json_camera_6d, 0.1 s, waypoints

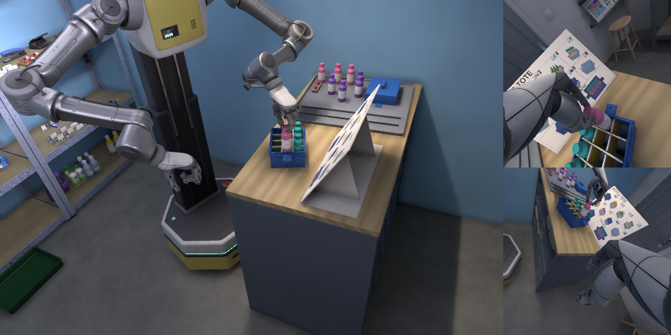R -201 52 1125, 10 78 62, 93 -30 23, 31, tips 13 18 134, 16 83 135, 7 47 80, -11 44 71. L 124 -144 1302, 12 78 61, -63 -41 66, 7, tips 16 -35 134, 16 -67 135, 7 -49 68, -11 -46 60. Base. Camera 1700, -11 -78 -62
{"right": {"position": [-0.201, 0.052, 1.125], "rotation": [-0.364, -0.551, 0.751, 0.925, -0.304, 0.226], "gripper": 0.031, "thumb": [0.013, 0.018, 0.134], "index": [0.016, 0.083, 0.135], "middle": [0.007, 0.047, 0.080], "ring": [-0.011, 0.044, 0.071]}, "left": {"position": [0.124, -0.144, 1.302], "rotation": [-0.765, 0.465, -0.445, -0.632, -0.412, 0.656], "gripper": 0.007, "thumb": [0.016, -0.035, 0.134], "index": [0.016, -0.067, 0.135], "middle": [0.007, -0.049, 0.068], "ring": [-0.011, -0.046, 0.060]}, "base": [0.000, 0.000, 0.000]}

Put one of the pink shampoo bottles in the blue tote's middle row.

{"right": {"position": [-0.201, 0.052, 1.126], "rotation": [-0.369, -0.551, 0.748, 0.923, -0.309, 0.229], "gripper": 0.031, "thumb": [0.013, 0.018, 0.134], "index": [0.016, 0.083, 0.135], "middle": [0.007, 0.048, 0.079], "ring": [-0.011, 0.043, 0.070]}, "left": {"position": [0.128, -0.114, 1.325], "rotation": [-0.762, 0.462, -0.454, -0.640, -0.428, 0.638], "gripper": 0.000, "thumb": [0.017, -0.060, 0.125], "index": [0.021, -0.043, 0.126], "middle": [0.007, -0.049, 0.067], "ring": [-0.011, -0.046, 0.061]}, "base": [0.000, 0.000, 0.000]}
